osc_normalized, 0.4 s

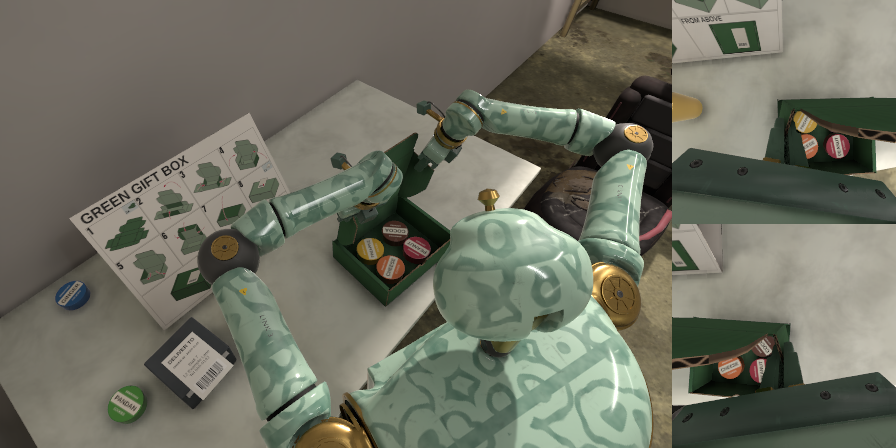R 531 -268 1129, 35 15 -92, 48 -87 4, 3. L 477 -32 1130, 39 3 -92, -2 -100 -4, 3. Base. Camera -21 263 1835, 55 -29 -79, -48 -88 -1

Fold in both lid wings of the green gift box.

[-0.048, 0.047, -0.012, 0.092, -0.026, -0.470, 1.00, -0.021, -0.061, -0.012, -0.065, -0.066, 0.464, 1.00, 0.000, 0.000, 0.000]
